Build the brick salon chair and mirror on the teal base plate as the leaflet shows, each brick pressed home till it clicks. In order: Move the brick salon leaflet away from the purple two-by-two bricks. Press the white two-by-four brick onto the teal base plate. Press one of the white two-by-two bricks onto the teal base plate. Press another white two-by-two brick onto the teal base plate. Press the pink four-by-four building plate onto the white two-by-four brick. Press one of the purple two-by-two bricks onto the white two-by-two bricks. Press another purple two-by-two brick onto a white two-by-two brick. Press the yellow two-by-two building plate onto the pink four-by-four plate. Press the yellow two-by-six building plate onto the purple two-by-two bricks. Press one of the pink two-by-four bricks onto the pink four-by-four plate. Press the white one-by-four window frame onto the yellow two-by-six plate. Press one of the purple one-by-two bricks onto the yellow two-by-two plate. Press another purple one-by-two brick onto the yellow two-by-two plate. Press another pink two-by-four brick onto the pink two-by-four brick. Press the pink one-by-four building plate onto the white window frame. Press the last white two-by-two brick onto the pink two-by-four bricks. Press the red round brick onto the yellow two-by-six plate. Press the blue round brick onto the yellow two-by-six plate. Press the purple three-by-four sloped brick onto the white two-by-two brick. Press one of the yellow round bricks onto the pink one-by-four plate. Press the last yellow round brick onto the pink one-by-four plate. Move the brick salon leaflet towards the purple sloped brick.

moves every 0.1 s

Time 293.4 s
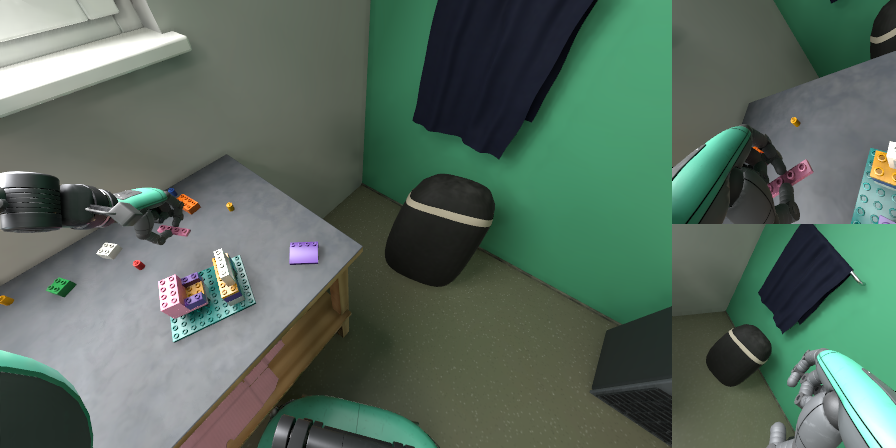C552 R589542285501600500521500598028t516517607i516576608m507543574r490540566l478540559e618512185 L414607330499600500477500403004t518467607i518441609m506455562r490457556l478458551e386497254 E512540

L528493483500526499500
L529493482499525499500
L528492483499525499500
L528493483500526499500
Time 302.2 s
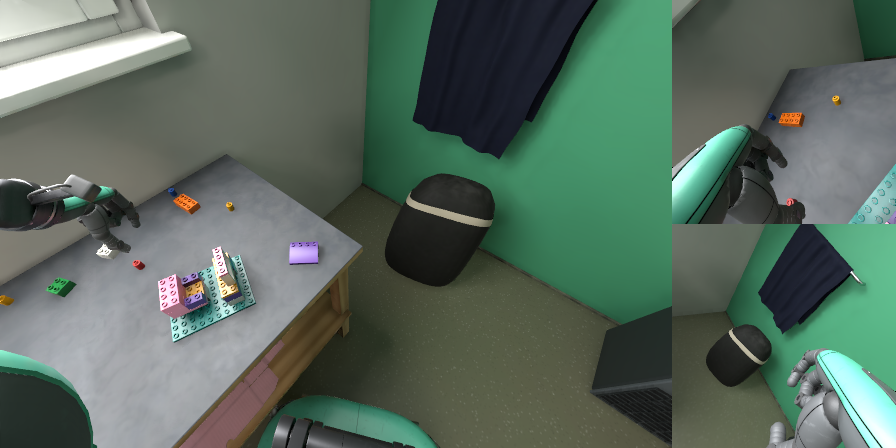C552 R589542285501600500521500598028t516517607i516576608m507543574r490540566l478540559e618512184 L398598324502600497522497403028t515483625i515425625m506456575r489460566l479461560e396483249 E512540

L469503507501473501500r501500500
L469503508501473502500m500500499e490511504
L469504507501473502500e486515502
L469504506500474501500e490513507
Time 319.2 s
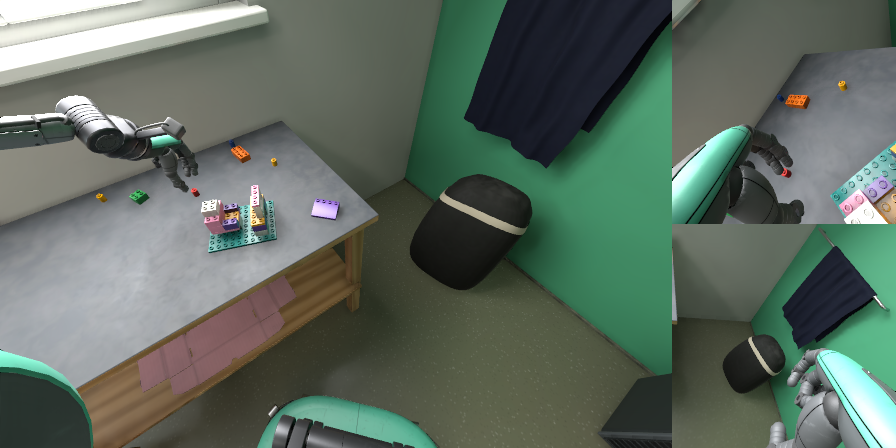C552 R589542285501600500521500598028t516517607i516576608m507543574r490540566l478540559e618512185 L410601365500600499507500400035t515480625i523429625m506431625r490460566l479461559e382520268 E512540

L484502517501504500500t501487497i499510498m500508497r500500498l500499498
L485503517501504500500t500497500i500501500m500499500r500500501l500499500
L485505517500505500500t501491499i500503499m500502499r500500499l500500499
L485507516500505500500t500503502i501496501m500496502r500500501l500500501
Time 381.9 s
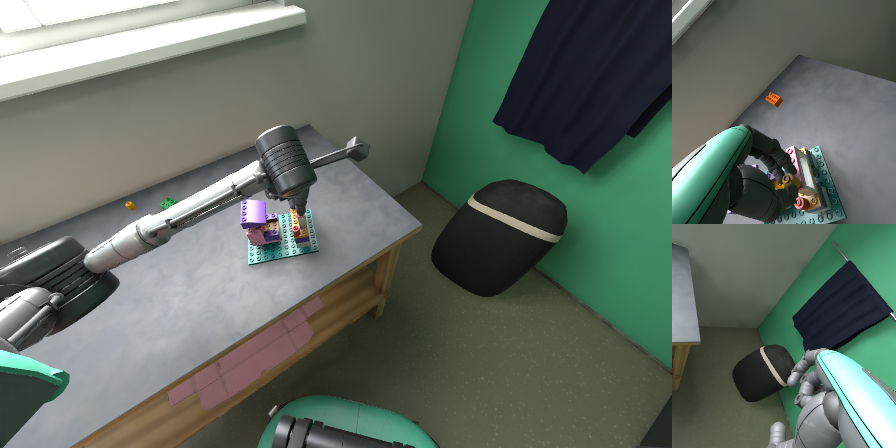C552 R589542285501600500521500598028t516517607i516576608m507543574r490540566l478540559e618513185 L478600338499600501538501407008t516464624i524441625m507443625r490457556l478458551e410575286 E512540

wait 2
L500500500
L500501500
hold
L500501500
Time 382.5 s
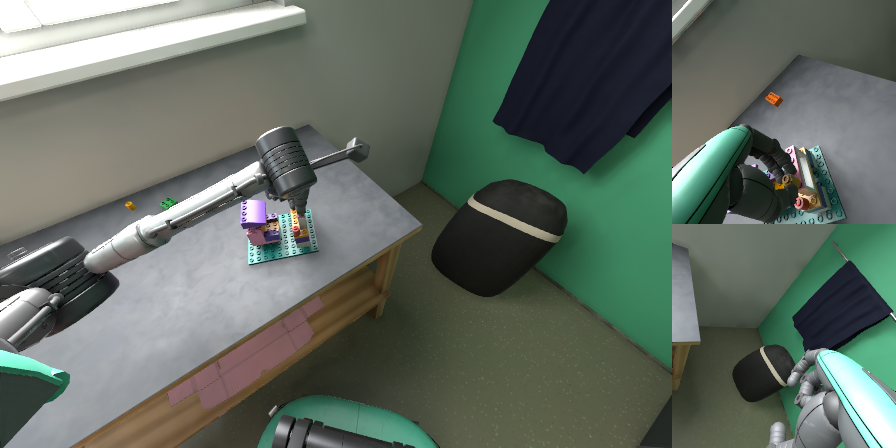C552 R589542285501600500521500598028t516517607i516576608m507543574r490540566l478540559e618513185 L478600338499600501537501407008t516464624i524441625m506443625r490457556l478458551e410576286 E512540

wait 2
Lt501483494i498509497m499508496
L500501501t501481493i498510497m499509496
L499501502
Lt502481493
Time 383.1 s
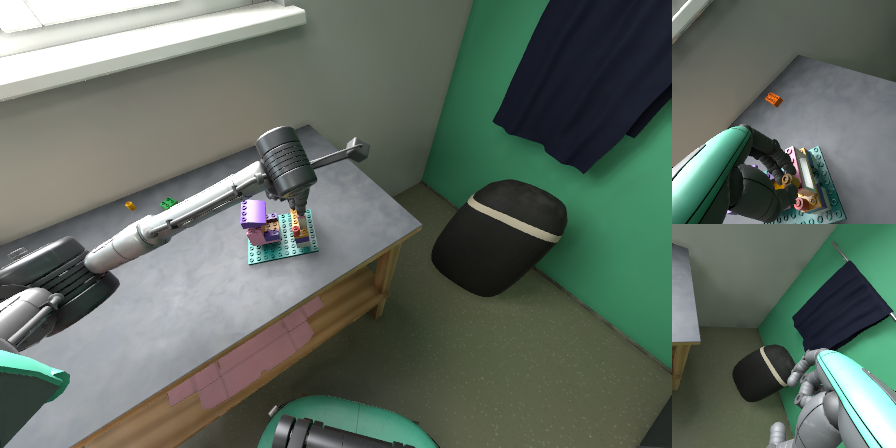C552 R589542285501600500521500598028t516517607i516576608m507543574r490540566l478540559e618513185 L478600338499600501537501407007t515464624i523442625m506443625r490457556l478458551e410576286 E512540

L498501500
L499500499m500509496
L500500498t501484495i499508497m500507497
L501500498t501488496i499507497m500506497
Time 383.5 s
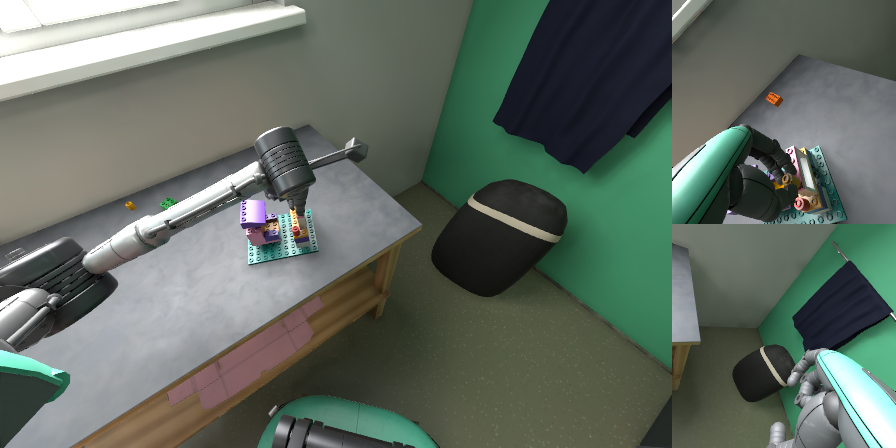C552 R589542285501600500521500598028t516517607i516576608m507543574r490540566l478540559e618513185 L478600338499600501538501407007t516464624i524441625m506443625r490457556l478458551e410575285 E512540

L502500499
L502500501
L501500502
L500500502
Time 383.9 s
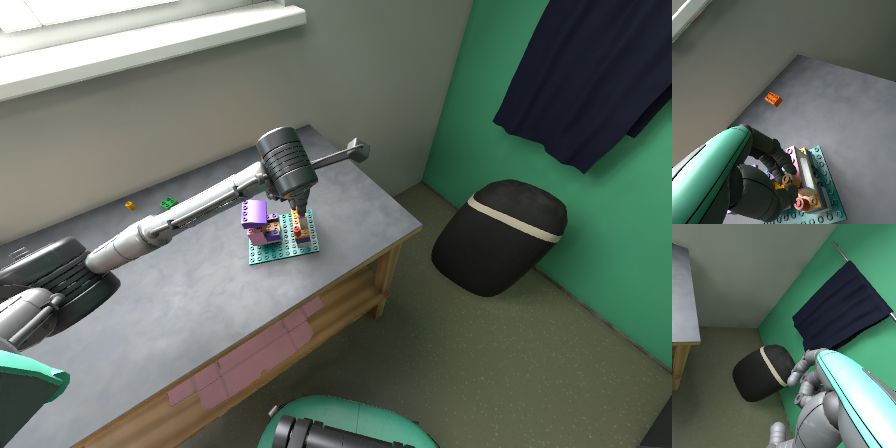C552 R589542285501600500521500598028t516517607i516576608m507543574r490540566l478540559e618513185 L478600338499600501537501407007t516464624i524441625m506443625r490457556l478458551e411576286 E512540

hold
L499501500
L499503499
L499505499t501485495i498508497
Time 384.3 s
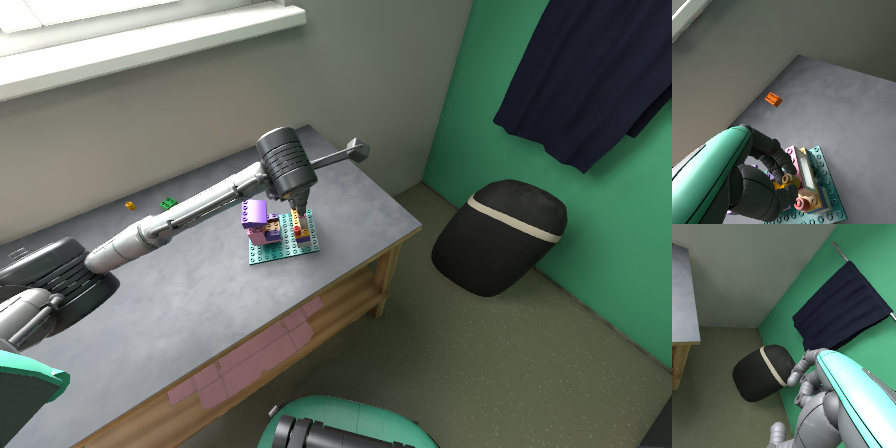C552 R589542285501600500521500598028t516517607i516576608m507543574r490540566l478540559e618513185 L478600338499600501537501407007t516464624i524441625m506443625r490457556l478458551e410576286 E512540

L499507500t501483494i498509497m500507497
L499507500t501481493i498510497m499508497
hold
hold
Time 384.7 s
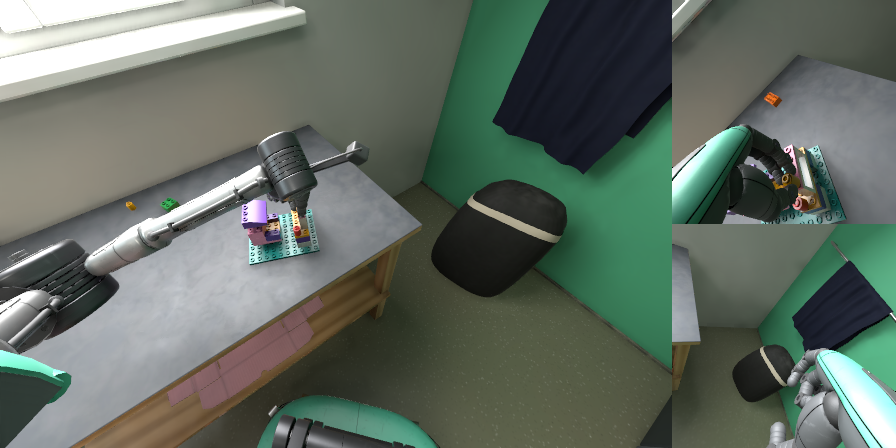C552 R589542285500600500521500598028t516517607i516576608m507543574r490540566l478540559e618513185 L478601339499600502537502407006t515464624i524441625m505445625r490457556l478458551e410576286 E512540

L499506500i498510496
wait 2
L499504500
L499502500
L499501500
Lt501486495i498508497m500505497
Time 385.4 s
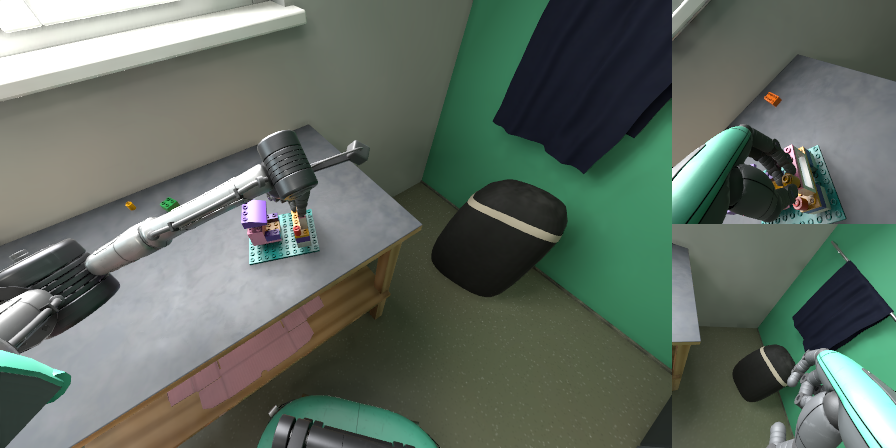C552 R589542285500600500521500598028t516517607i516576608m507543574r490540566l478540559e618513185 L478601338499600501537501407006t515464624i524441625m505445625r490457556l478458551e410576285 E512540

L499501500t500495498i499503499m500502499
Lt500501500i500499500m500499500
L499500500t500501500i500499500m500499500
Lt500502500i500498500m500498500
Lt500502500i500498500m500497500
Lt500504500i500496500m500496500
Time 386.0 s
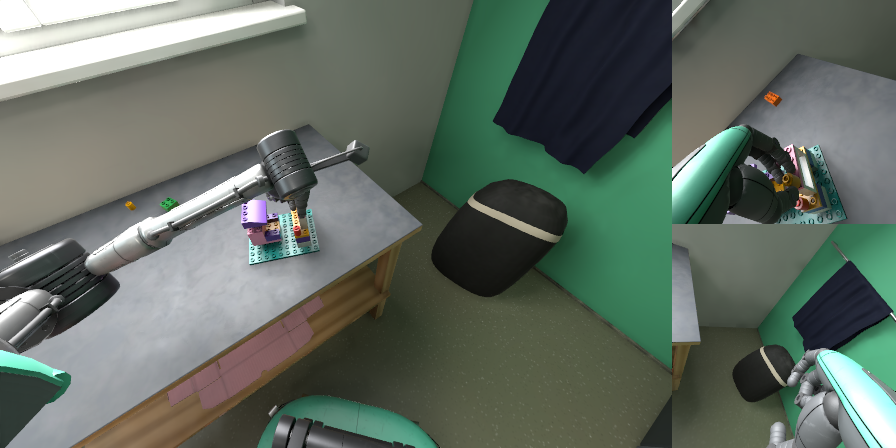C552 R589542285501600500521500598028t516517607i516576608m507543574r490540566l478540559e618513185 L478601338499600501537501407013t515467624i524438625m505441625r490457556l478458551e410576285 E512540

Lt500503500i500497500
Li500499500m500495500r500502503l500500502
Lt500502500m501496500r500502506l501502505
Lr500502506l501504505
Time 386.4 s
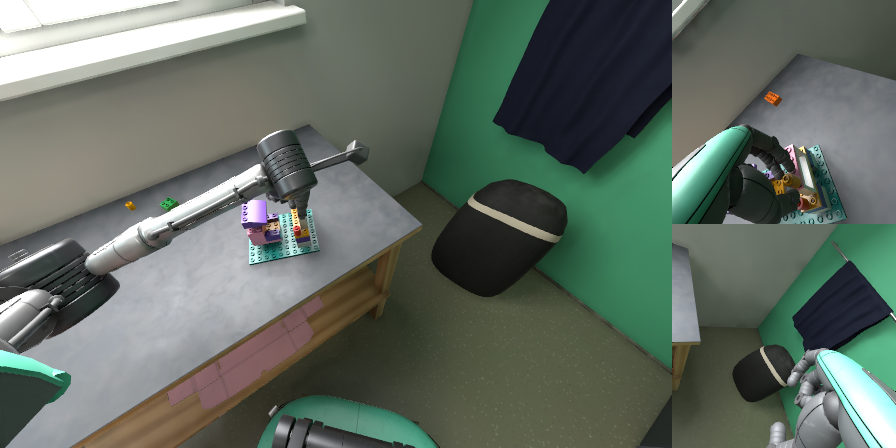C552 R589542285501600500521500598028t516517607i516576608m507543574r490540566l478540559e618513185 L478601338499600501537501407019t515470624i524436625m506436625r490459560l478459554e410576285 E512540

Lr500500502l501502505
Li500499500r500500502l500500503
Lr500500502l500500502
L499497500t500504500i500496500m500496500r500501503l500500502
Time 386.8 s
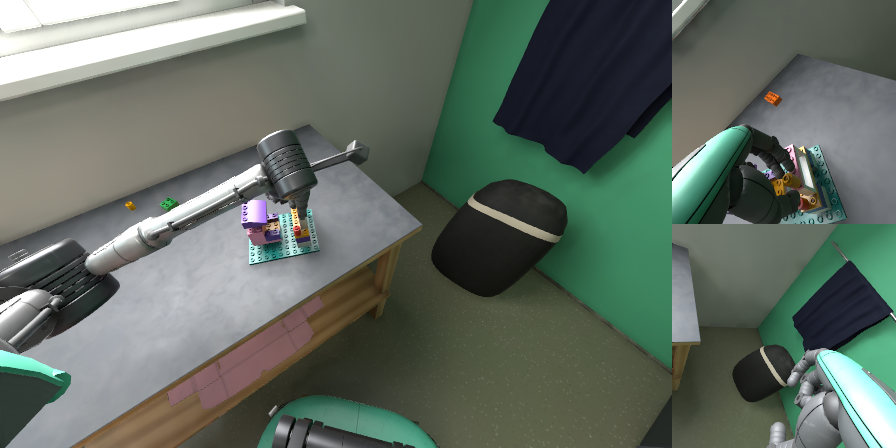C552 R589542285501600500521500598028t516517607i516576608m507543574r490540566l478540559e618513185 L478601338499600501537501407021t515471624i524435625m506436625r490460563l478461558e410576285 E512540

L498487500500499500500i500496501m500495501r500500502
L493476501500498500500r500500502
L478475505500494500500
L462481509500490500500e478485494
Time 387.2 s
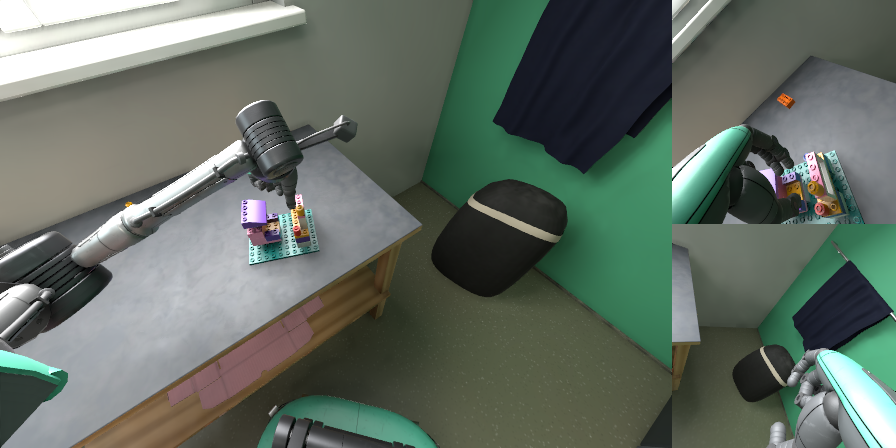C552 R589542285500600500521500598028t516517607i516576608m507543574r490540566l478540559e618513185 L471592340499600501543501410028t515475624i524431626m506431626r490460566l478461560e409574286 E512540

L451493510500489500500
L446502511500488500500
L445508512500488500500
L445509513500488500500
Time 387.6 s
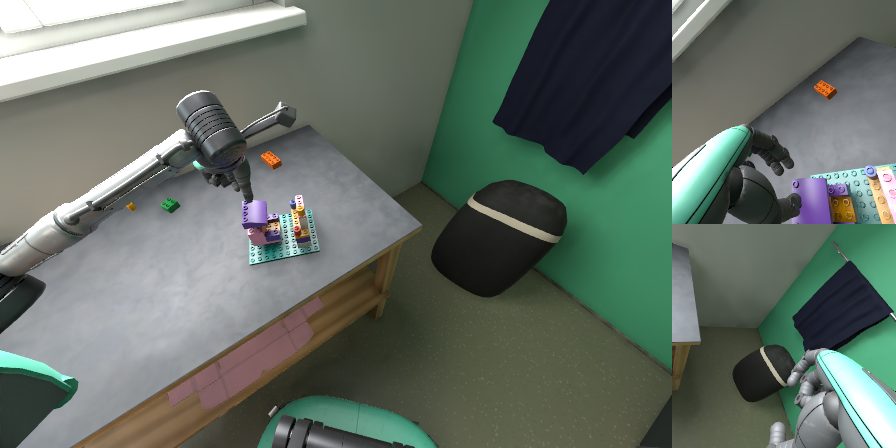C552 R589542285500600500521500598028t516517607i516576608m507543574r490540566l478540559e618513185 L448594345499600501559501419029t515475624i524431626m506431626r490460566l478461560e396568278 E512540

L445509512500488500500
L445508512500488500500
L445508513500488500500e481480484
L445509513500488500500e484480486
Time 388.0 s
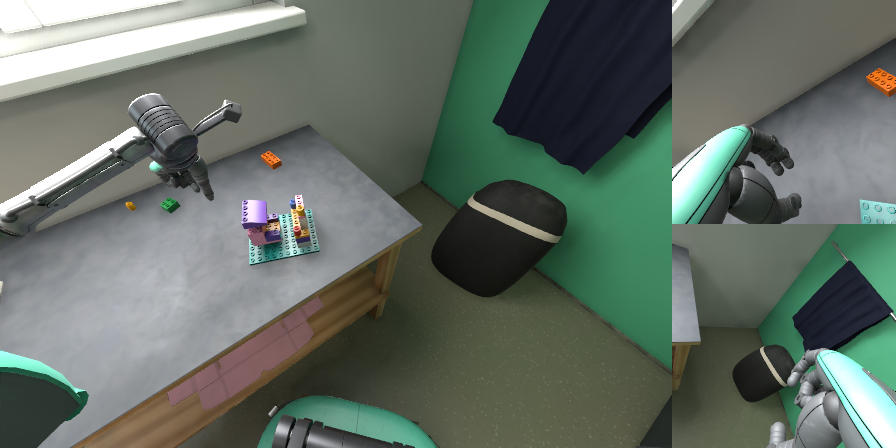C552 R589542285500600500521500598028t516517607i516576608m507543574r490540566l478540559e618513185 L424597350500600500572500431029t515475624i524431626m506431626r490460566l478461560e386560270 E512540

L445509513500488500500e488484489
L445509513500488501500e492488492
L446509514500488501500e495492495
L446508514500488500500
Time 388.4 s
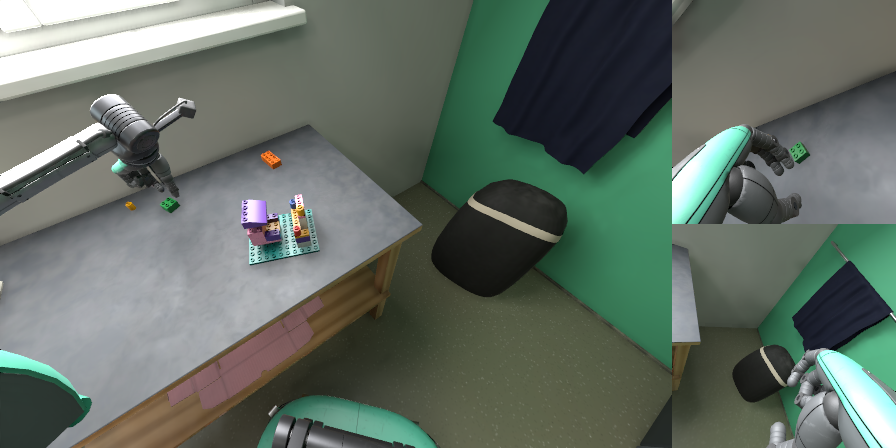C552 R589542285501600500521500598028t516517607i516576608m507543574r490540566l478540559e618513185 L400601356500600500584500445029t515475624i524431626m506431626r490460566l478461560e382554266 E512540

L446509514500488500500
L446509514500488501500
L446509515500488501500
L446509515501488500500
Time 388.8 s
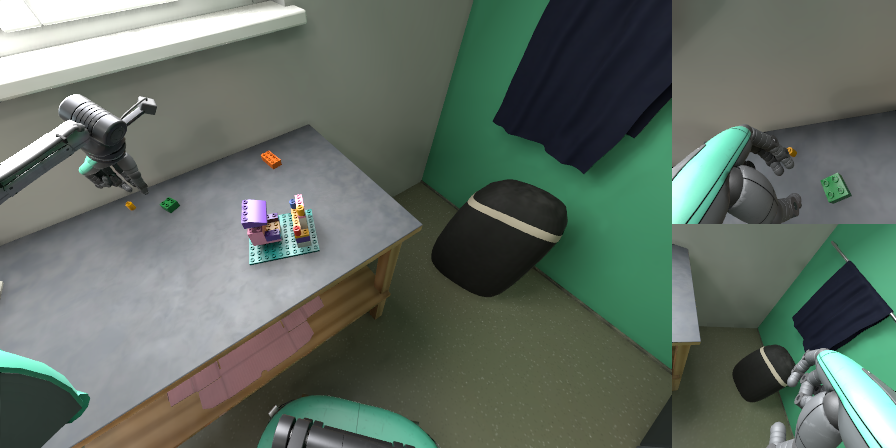C552 R589542285500600500521500598028t516517607i516576608m507543574r490540566l478540559e618513185 L376605362500600499592499461029t515475624i524431626m506431626r490460566l478461560e383556267 E512540

L448511515501488500500
L452513514500489501500
L466517510500492501500
L480519506500496501500
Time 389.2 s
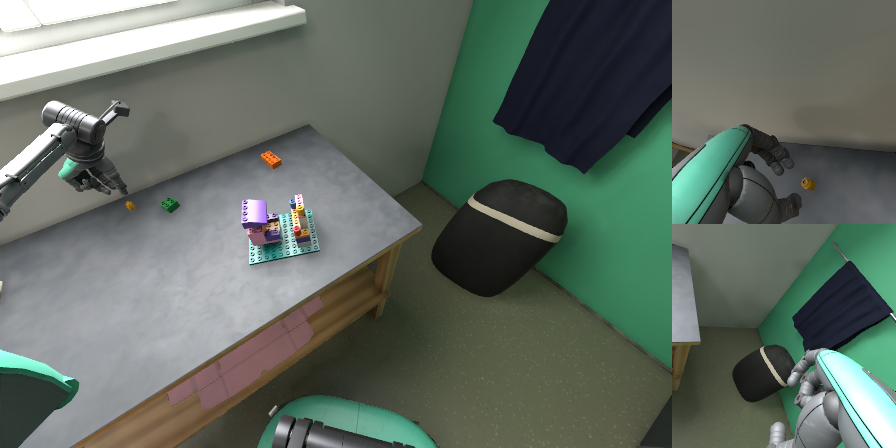C552 R589542285501600500521500598028t516517607i516576608m507543574r490540566l478540559e618513185 L358612367501600499597499475029t515475624i524431626m506431626r490460566l478461560e389560274 E512540

L491513503500498501500
hold
L501500500501500501500
hold
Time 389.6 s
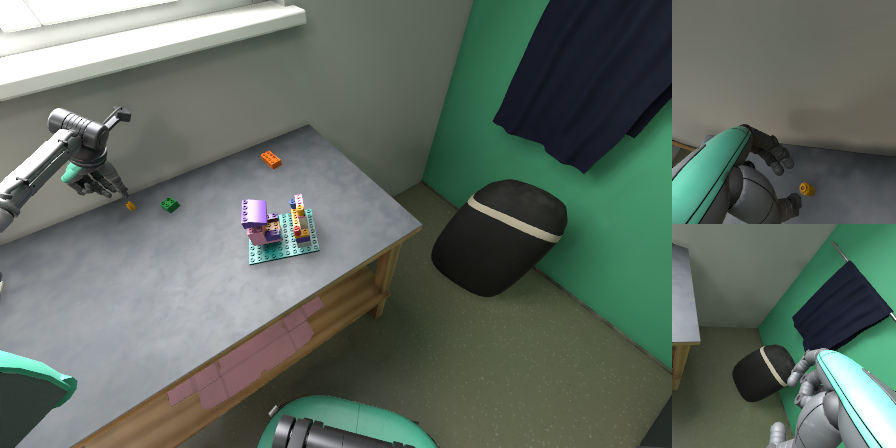C552 R589542285501600500521500598028t516517607i516576608m507543574r490540566l478540559e618513185 L357614368500600500597500475029t515475624i524431626m506431626r490460566l478461560e391561276 E512540

hold
L501508499
L502516499
L502522499
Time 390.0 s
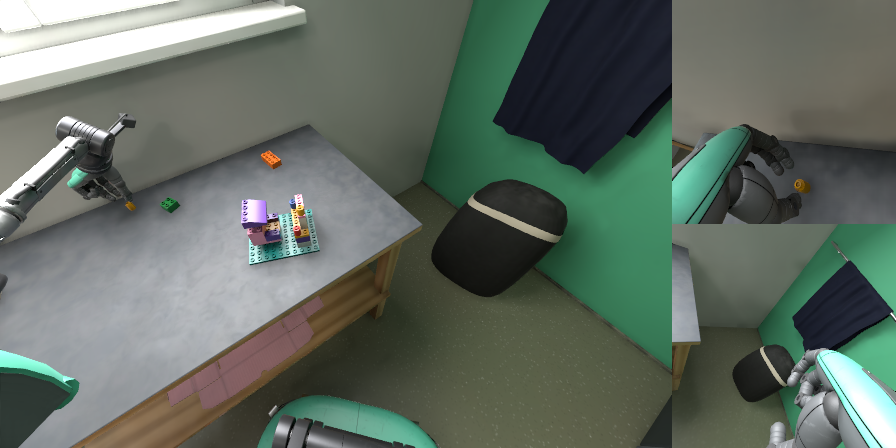C552 R589542285501600500521500598028t516517607i516576608m507543574r490540566l478540559e618513185 L357619367500600500597500475029t515475624i524431626m506431626r490460566l478461560e391563276 E512540

L500523500
L500520500
L500515500
L500508500
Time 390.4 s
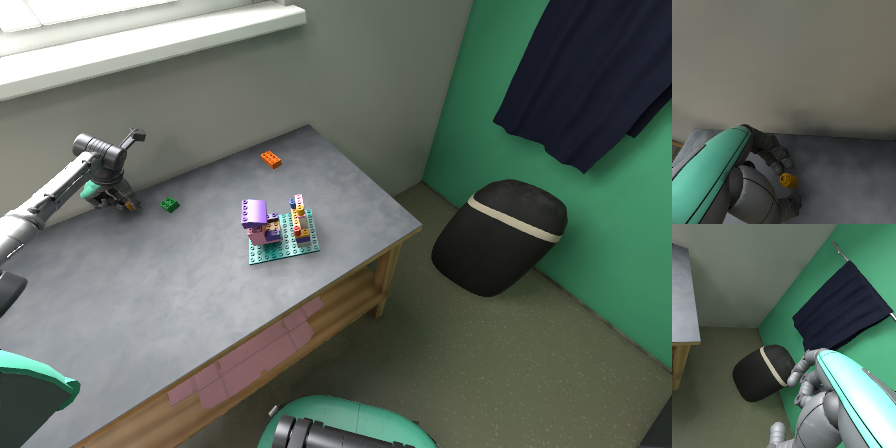C552 R589542285501600500521500598028t516517607i516576608m507543574r490540566l478540559e618513185 L357626367500600500597500476028t515475624i524432626m506431626r490460566l478461560e393566277 E512540

hold
hold
hold
L500497500i500500499
L500493500m500500499
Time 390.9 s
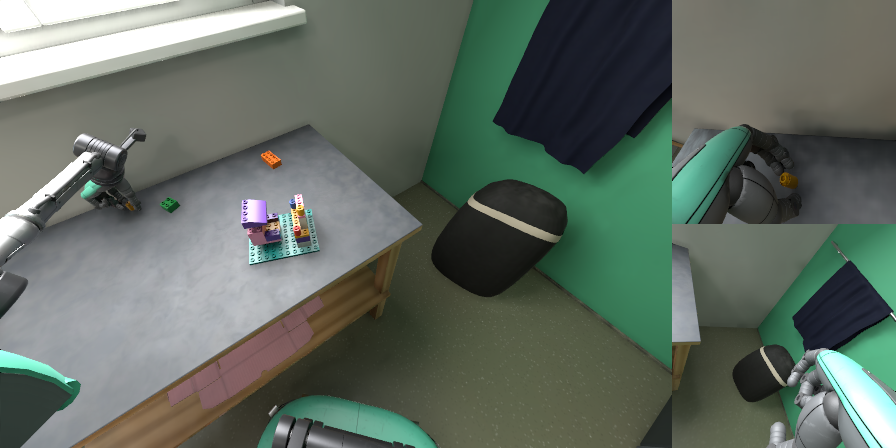C552 R589542285501600500521500598028t516517607i516576608m507543574r490540566l478540559e618513185 L357626367500600500597500475028t515475624i524432625m506431626r490460566l478461560e393566277 E512540

L500493500
hold
hold
Lt500499501i500501501m500502501
Lt500497501i500503501m500504501
